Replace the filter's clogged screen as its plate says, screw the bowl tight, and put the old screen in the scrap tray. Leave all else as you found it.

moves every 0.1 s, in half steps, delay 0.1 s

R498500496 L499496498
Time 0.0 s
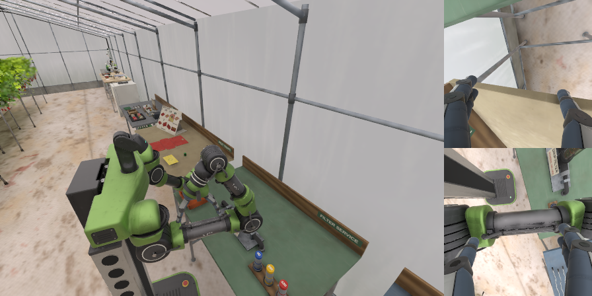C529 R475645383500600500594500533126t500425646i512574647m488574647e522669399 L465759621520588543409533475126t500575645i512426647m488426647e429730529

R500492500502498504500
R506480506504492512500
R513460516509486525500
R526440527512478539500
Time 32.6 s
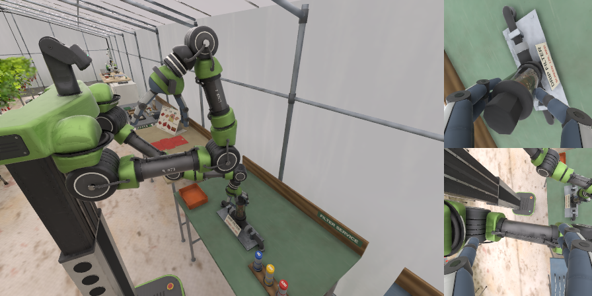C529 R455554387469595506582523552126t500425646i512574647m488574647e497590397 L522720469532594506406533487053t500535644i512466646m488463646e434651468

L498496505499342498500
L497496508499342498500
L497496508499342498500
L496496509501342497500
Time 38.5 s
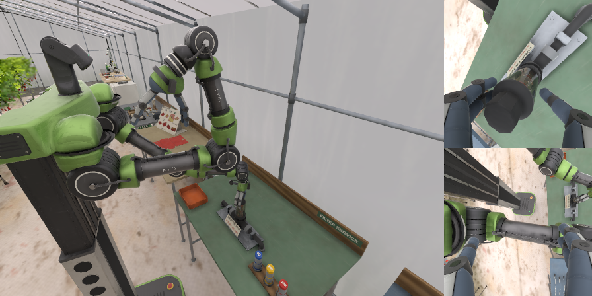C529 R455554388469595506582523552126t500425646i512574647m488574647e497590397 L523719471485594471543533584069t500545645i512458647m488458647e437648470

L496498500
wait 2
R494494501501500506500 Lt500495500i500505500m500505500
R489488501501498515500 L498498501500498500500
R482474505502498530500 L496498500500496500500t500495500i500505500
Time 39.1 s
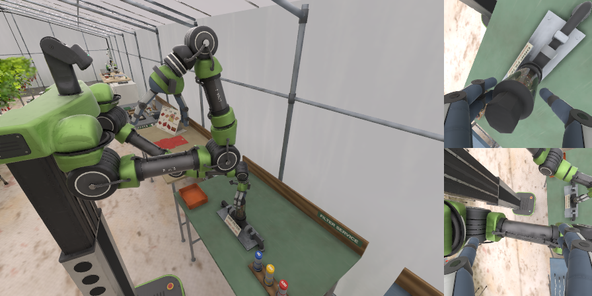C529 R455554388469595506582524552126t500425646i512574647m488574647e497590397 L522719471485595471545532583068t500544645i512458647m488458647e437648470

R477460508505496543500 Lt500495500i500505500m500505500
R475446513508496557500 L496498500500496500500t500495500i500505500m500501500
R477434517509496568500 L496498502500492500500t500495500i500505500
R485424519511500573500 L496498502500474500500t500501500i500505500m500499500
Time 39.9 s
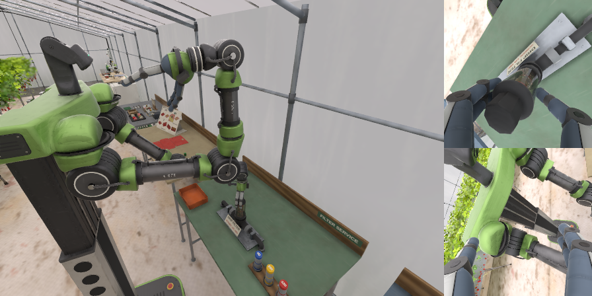C529 R450534392419557512553562558126t500425646i512574647m488574647e497599393 L522719471493595468521533592054t500536645i512466646m488463647e436649470

R549412537515516571500 L493494499498346501500t500461485i500532490m500534490
R563416539514518569500 L495494498498344501500t500462486
R573422540514522569500 L496494500498344501500
R586428543512524566500 L496492500500344500500
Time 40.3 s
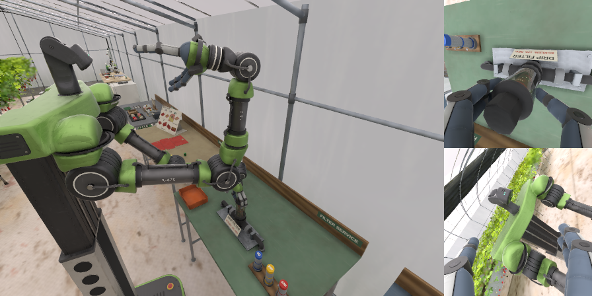C529 R458519398405519523529574560126t500425646i512574647m488574647e497605391 L522719470519594474446533577053t500535644i512466646m488463647e434651470

R593436544511526564500 L498492501500344500500
R599444543509526561500 L498492501499344498500
R604452542508528559500 L499492503499344498500
R607460541507528555500 L499492503499342498500
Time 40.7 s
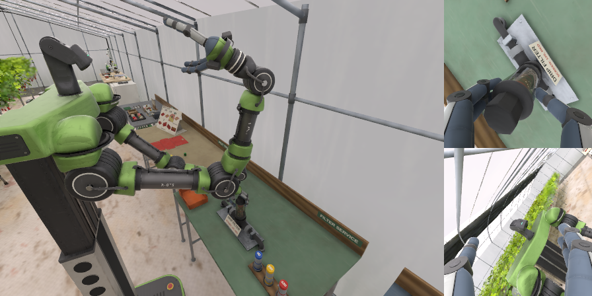C529 R473507404409482536510577563126t500425646i512574647m488574647e496611388 L522719469532595499406532508053t500535644i512466646m488463647e434652469

R609468540506528554500 L498492505499342498500
R610478537504528550500 L498492505499342498500
R611486534503530548500 L497492508499342498500
R612494532502530546500 L497490508499342498500
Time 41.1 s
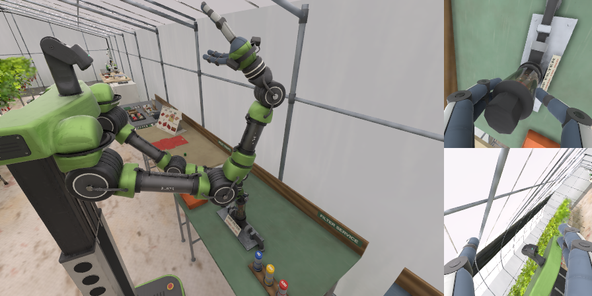C529 R494501410426454548496575566126t500425646i512574647m488574647e495616386 L523719469522595524435533432053t500535644i512467646m488464647e435650468

R611500530501530545500 L496490509501342497500
R612508527500530543500 L495492507502342499500
R610514524497530542500 L493492508502342499500
R611520521496530540500 L492492506502344499500
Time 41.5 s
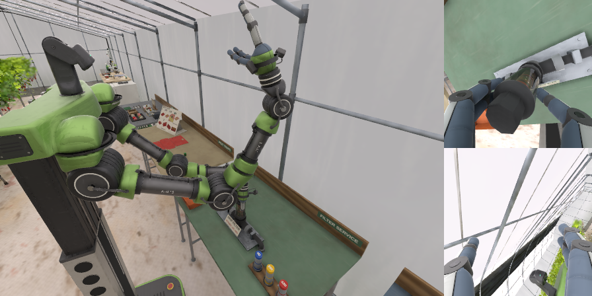C529 R515500415449437558488573568126t500425646i512574647m488574647e493620385 L524719469495595532512532406053t500537645i512468646m488465647e437648468

R609526517496528540500 L492492506502348499500
R598528514496526536500 L491492505502366499500
R585530512494524532500 L493492504503392501500
R563524508495518525500 L492492502503430501500
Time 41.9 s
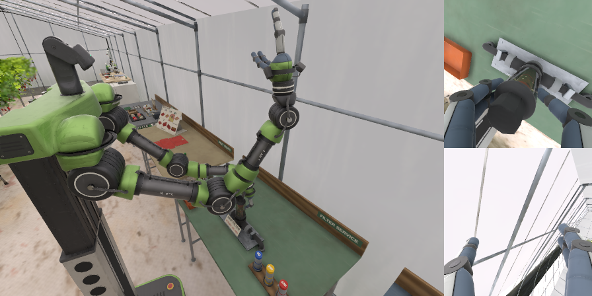C529 R535504419475429566482570569126t500425646i512574647m488574647e492624383 L523719470472595516579532448052t500538645i512469646m488466647e437648469

R543518504498514517500
R522508502
hold
hold
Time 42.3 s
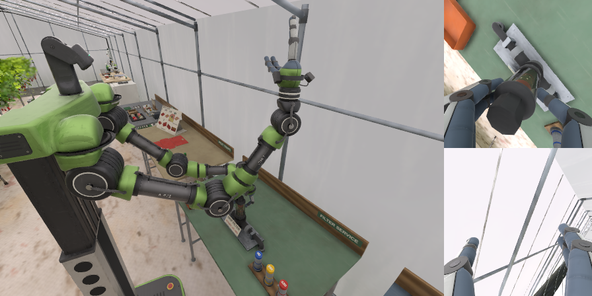C529 R545508419489428569480569569126t500425646i512574647m488574647e491626382 L523718470469595508591532475052t500537645i512469646m488466647e437648469

R497500504498500501500
hold
R495498503
hold
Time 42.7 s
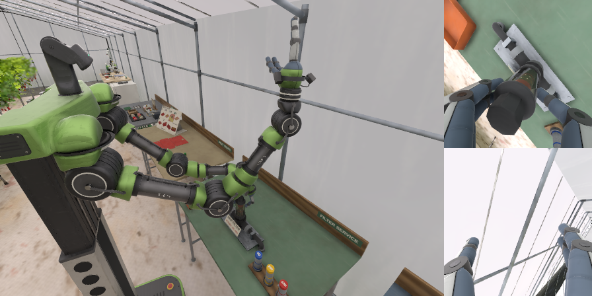C529 R545508419490428569480569569126t500425646i512574647m488574647e491626382 L523718470469595508591532475052t500537645i512469646m488466647e438647469

R499500503499500503500t500508500i500492500m500492500 L494496501
R511510503499500507500t500512500i500488500m500488500 L494492501
R532526506499502519500t500511500i500489500m500489500 L494482501
R559546509497502533500t500510499i500490499m500490499 L496468502
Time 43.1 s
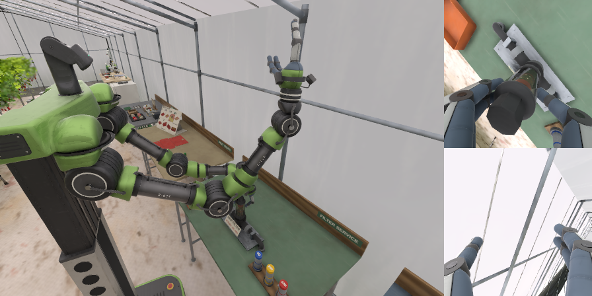C529 R547509420492428569478569569113t500434646i512564647m488564647e491626382 L523717470469595508591532475052t500537645i512469646m488466647e438647469

R583568511495504546500t500511500i500489500m500489500 L496448502
R600588513493504556500t500511500i500489500m500489500 L498426501
R608606511492504563500t500512500i500488500m500488500 L496410500
R605616510493504565500t500511500i500489500m500489500 L497398499
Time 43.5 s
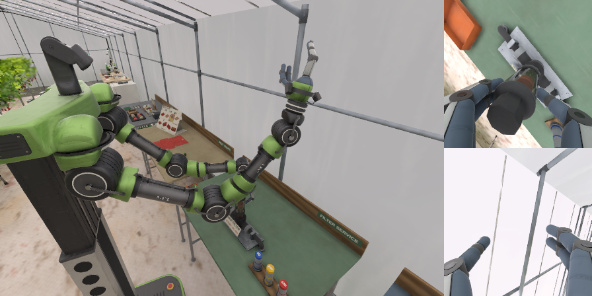C529 R562521421511431571462563568089t500446646i512552647m488552647e489631381 L523709470468595508591533475052t500537645i512469646m488466647e437648469

R599626509492506563500t500511500i500489500m500489500 L495396498
R590632507492506563500t500501500i500499500m500499500 L488400495500502500500
R581638507492506561500t500510499i500492499m500492499 L472416485500508500500
R573644505492504561500t500503500i500497500m500497500 L449442472500514500500
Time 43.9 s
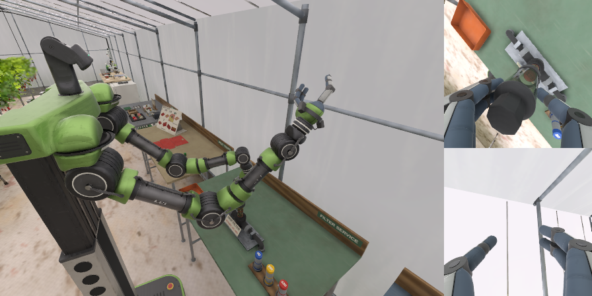C529 R580542422536442573443549567070t500455646i512543647m488543647e484638381 L522693470469595508591532474052t500537645i512469646m488466647e437648469

R564650502492506561500t500505500i500495500m500495500 L427470457500520500500
R556652500492506561500t500509499i500493500m500493500 L407498443500524500500
R545656499492506558500t500523495i500482497m500482497 L400522440500526500500
R538660498491506557500t500506499i500495499m500495499 L403544440498526501500
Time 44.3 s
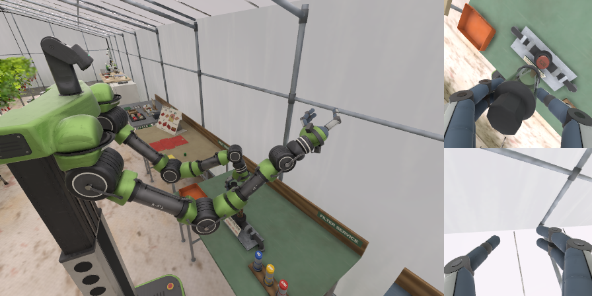C529 R592568423555461574431529567055t500464645i512536647m488536647e479644380 L511688462471595512588532464052t500537645i512469646m488466647e430654466

R530662498489506556500t500494501i500504500m500504500 L417568451499524503500
R524662494486506555500 L435590462499518503500
R520664487481508551500 L448610471500514500500
R517664480474510545500 L459620479500510500500
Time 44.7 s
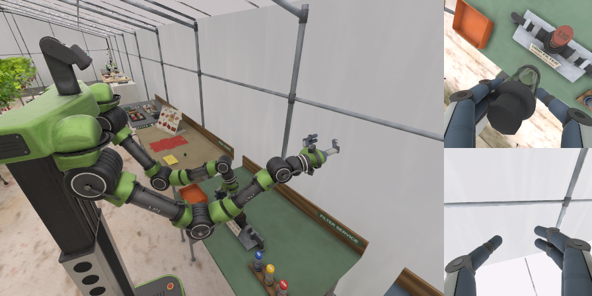C529 R597596422566485573427511568055t500464645i512536646m488536646e475649379 L498700454472595516582532453052t500537645i512469646m488466647e417664463

R514662470464510539500 L466624482500508500500
R510660463458508536500 L475622486500506500500
R506658456452506534500 L481614490499506498500
R500656453452506532500 L488602495
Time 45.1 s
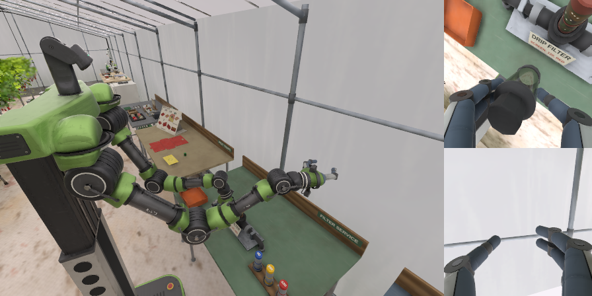C529 R600624417570515570429508570057t500462645i512537646m488537646e471653377 L493720451472595517580533449052t500537645i512469646m488466647e409668463

R493656447452504532500 L492580497
R484656443452502534500 L496558500
R475652441452500534500 L496534500
R466650439453498536500
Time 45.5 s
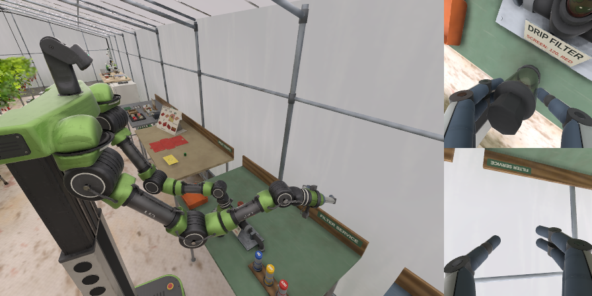C529 R600651407566546560428513569057t500462645i512537646m488537646e469655375 L492734451473595517579532448052t500537645i512469646m488466647e407669463

R457646437453496536500
R451644433454494538500
R444638432455492539500
R436638430456490541500
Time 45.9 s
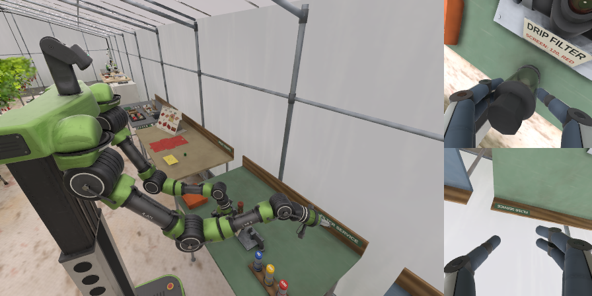C529 R593677396552572546424515563057t500462645i512537646m488537646e466658372 L492735451473595517579532448052t500537645i512469646m488466647e407669463

R429632429456488541500
R422628426458488540500
R415622425459486542500
R408616424461484546500
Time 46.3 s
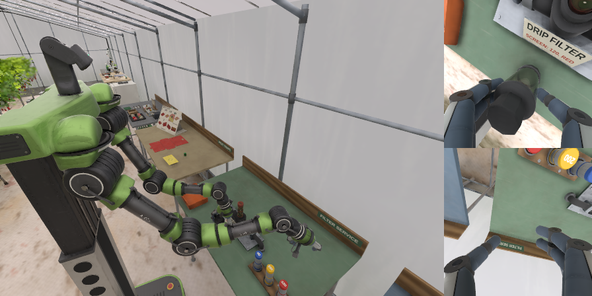C529 R581700384530591528417511555057t500462645i512537646m488537646e464660371 L492735451473595517579532448052t500537645i512469646m488466647e407669463

R405606428463482545500
R410594432468482542500
R423576444473484535500
R440552459480488526500
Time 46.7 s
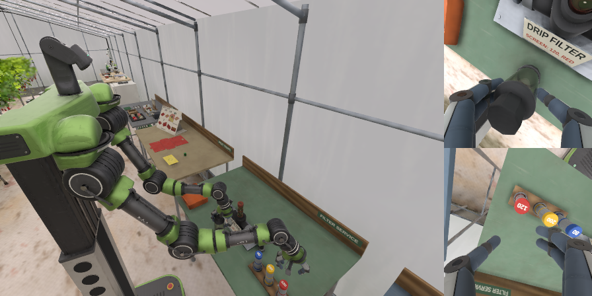C529 R565718371504599510411499545058t500462645i512537646m488537646e461662369 L492735451473595517579532448052t500537645i512469646m488466647e407669463

R460530476489492517500
hold
R491504496497500504500
hold
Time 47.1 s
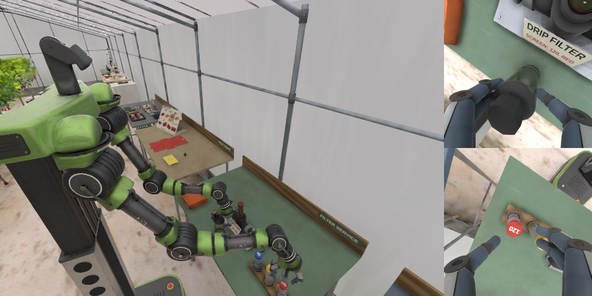C529 R559723367494600504409493541058t500462645i512537646m488537646e460663368 L492735451473595517579532448052t500537645i512469646m488466647e407669463

hold
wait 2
R496496502
R496500502t500503499i500498500m500498500 L498500501
R499508503t500514497i500490499m500490499 L498504501
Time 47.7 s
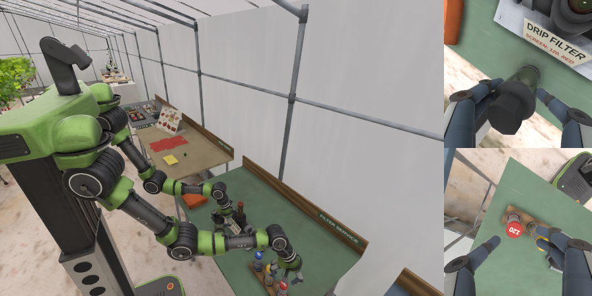C529 R559724367494600503409493541057t500462645i512537646m488537646e460662368 L492735451473595517579532448052t500537645i512469646m488466647e407669463

R501524502t500505499i500496500m500496500 L496510502
R504538503t500516497i500487498m500487498 L496516502
R503546501t500494502i500503501m500503501 L496520502
R503544501 L498520501
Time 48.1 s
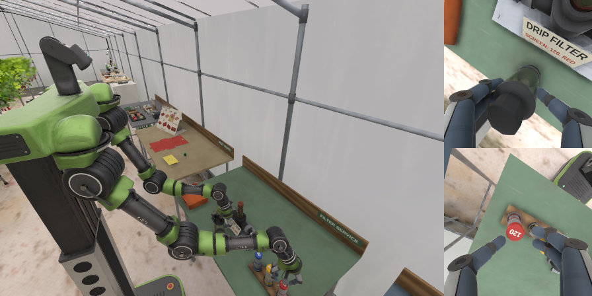C529 R560728367493600503409493541037t500474643i512528645m488528645e461662368 L492737451473595517579532448052t500537645i512469646m488466647e407669463

R500536500 L498516501
R498526501 L498510501
R496514502i500501500m500501500
hold
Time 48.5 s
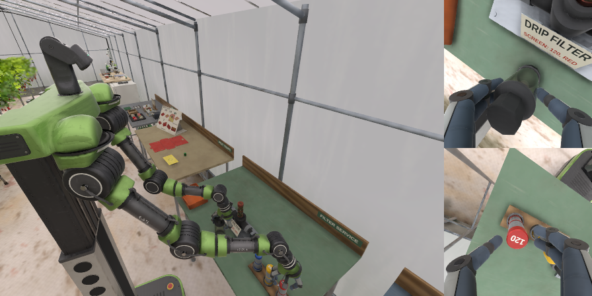C529 R560734367493600503409493541051t500465646i512534647m488534647e463661368 L492740451473595517579532448052t500537645i512469646m488466647e408669463

hold
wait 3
R497496504
R496496505
hold
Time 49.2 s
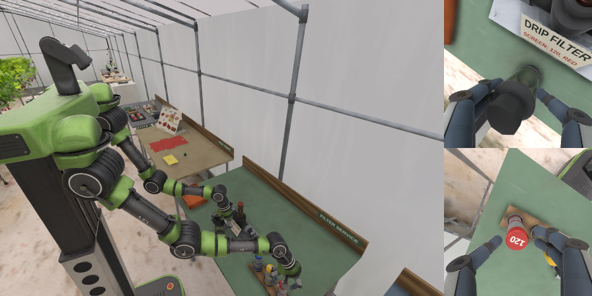C529 R560735367494600503409493541052t500465646i512534647m488534647e463661368 L492740451474595517579531448052t500537645i512468646m488465647e408669463

hold
hold
L498498501
hold
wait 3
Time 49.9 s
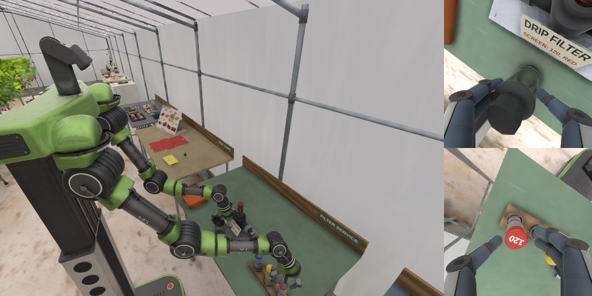C529 R560735367493600503409493541052t500465646i512534647m488534647e462661368 L492740451473595517579532448052t500537645i512469646m488466647e408669463

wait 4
Rt500505500i500495500m500495500 Lt500474493i500518495m500519495
Lt500496500i500503500m500504500
Rt500505500i500495500m500495500 Lt500501500i500499500m500499500
Rt500506500i500495500m500495500 Lt500503500i500498500m500498500
Rt500506500i500495500m500495500 Lt500503500i500497500m500497500
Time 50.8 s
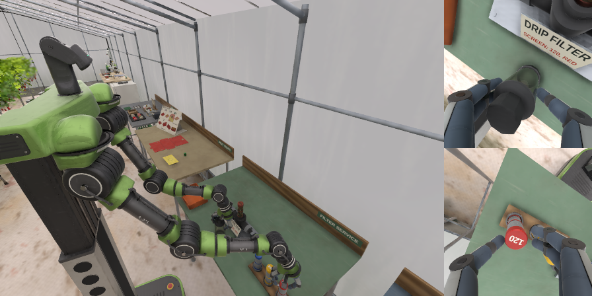C529 R560735367494600503409493541042t500470646i512529647m488529647e462661368 L492740451473595517579532448056t500539645i512466647m488463647e408669463

Rt500506500i500495500m500495500 Lt500505500i500492500m500494500
Rt500506500i500495500m500495500 Lt500508501i500488500m500492500
Rt500506500i500495500m500495500 Lt500505501i500492500m500495500
Rt500501500i500499500m500495500 Lt500502501
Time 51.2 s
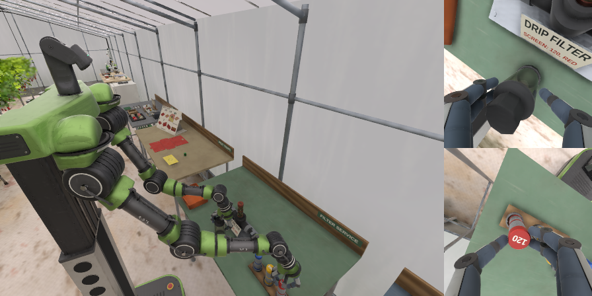C529 R560735367494600503409493541031t500476646i512525647m488524647e462661368 L492740451473595517579532448070t500545645i512458647m488457647e408669463

Rt500504498i500497499m500497499 Lt500499500
Rt500519492i500485495m500486495
Rt500532484i500475491m500477491
R498496501t500529486i500477491m500478491 L496496502
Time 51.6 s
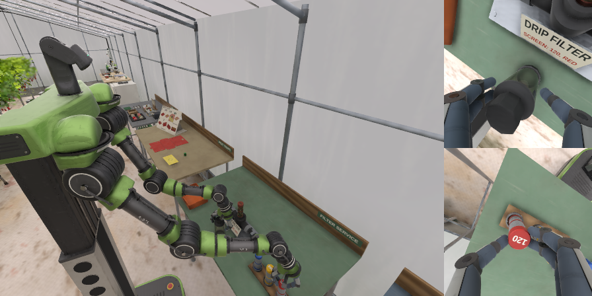C529 R560735367493600503409493541027t500478645i512524647m488522646e462661368 L492740451473595517579532448071t500545646i512456647m488456647e408669463

R498492501t500526488i500477492m500480492 L496488502
R498484501t500525489m500479492 L494474501
R496472502 L496452500
R496458502 L496428502
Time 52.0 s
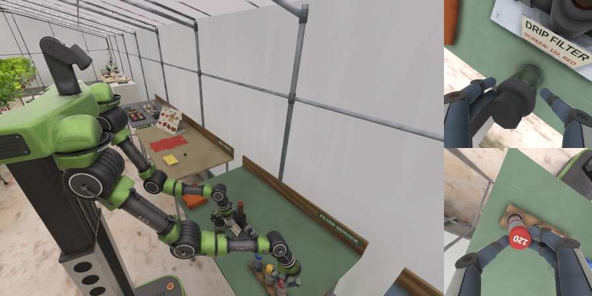C529 R560734367494600503409493541026t500480644i512524646m488522646e462661368 L492737451473595517579532448071t500545646i512456647m488456647e407669463

R496442500 L499406503
R496430502 L504396507497498499500
R496418502 L517396516496496497500
R496412502 L536404526496494493500
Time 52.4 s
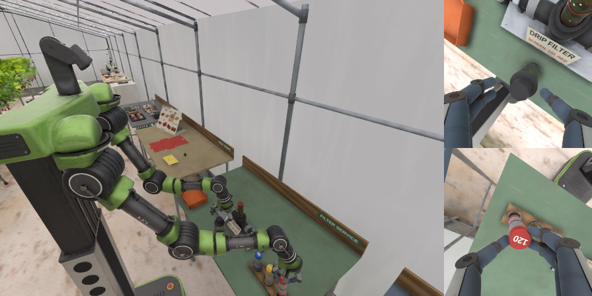C529 R560725367494600503409493541026t500480644i512524646m488522646e461662368 L492723451474595516580531448071t500545646i512456647m488456647e407669463

R498408501 L558418542493490488500
R498410501 L578436554492488484500
R498416501 L591456565490486481500
R498426501 L597474569489486479500
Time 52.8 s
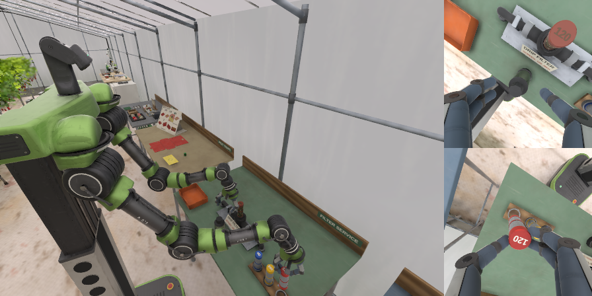C529 R560710367494600503409493541026t500480644i512524646m488522646e461662368 L503710457480597511584523452071t500545646i512456647m488456647e413667465

R496444502 L592488567489486479500
R496462502 L580498557490488481500
R496480500 L559502543494490485500
L537502528496494488500
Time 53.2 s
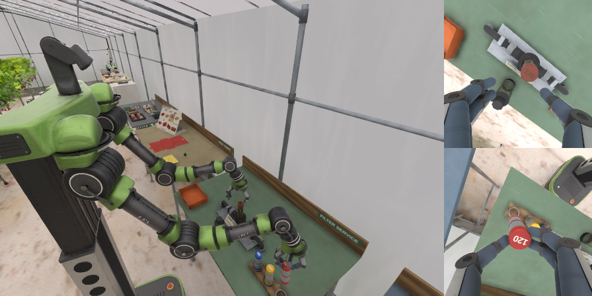C529 R560701367494600503409493541026t500480644i512524646m488522646e462661368 L518708468490599504590511457071t500545646i512456647m488456647e421662470

L516500514
hold
hold
hold
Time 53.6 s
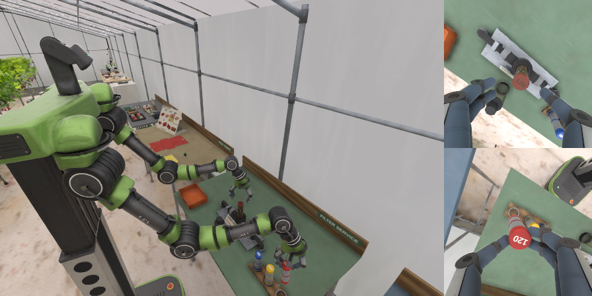C529 R560701367494600503409493541026t500480644i512524646m488522646e462661368 L522708470493600503591507459071t500545646i512456647m488456647e423660471

L496506502t500495500i500506500m500506500
L496516502i500510500m500510500
L496530502t500495500i500505500m500505500
L496538502t500495500i500505500m500505500
Rt500524490i500477491 L496540502t500495500i500503500m500503500
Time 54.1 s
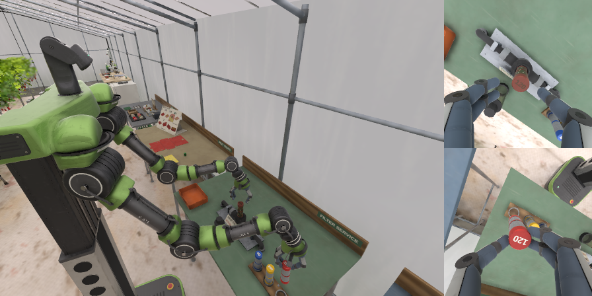C529 R560701367494600503409493541026t500480644i512524646m488522646e462661368 L522711470493600503591507459060t500541646i512463647m488463647e423660471

L496536502i500504499m500504499
L498528501t500485497i500513498m500513498
L497518499t500494499i500504499m500504499
L497508499t500501500i500499500m500498500
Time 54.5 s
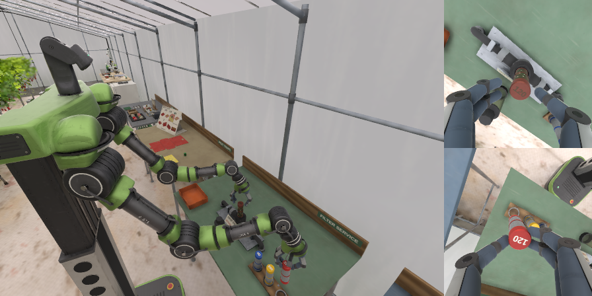C529 R560701367494600503409493541026t500479644i512523646m488522646e462661368 L522717470493600503591507459049t500534645i512467646m488468646e423660471

Lt500507501m500494501
hold
L496500502i500498501
hold
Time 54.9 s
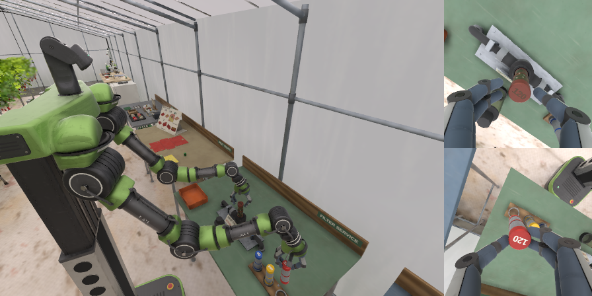C529 R560701367494600503409493541026t500479644i512523646m488522646e462661368 L522718470493600503591507459050t500535645i512467646m488467646e423660471

hold
Lt500495500i500505500m500505500
hold
Li500505500m500505500
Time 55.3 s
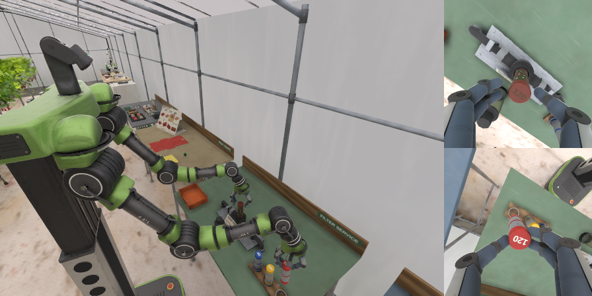C529 R560701367493600503409493541026t500479644i512523646m488522646e462661368 L522719470493600503591507459048t500534645i512468647m488468647e423660471

Lt500496500i500505500m500505500
Lt500496500i500505500m500505500
Lt500496500i500505500m500505500
Lt500496500i500505500m500505500
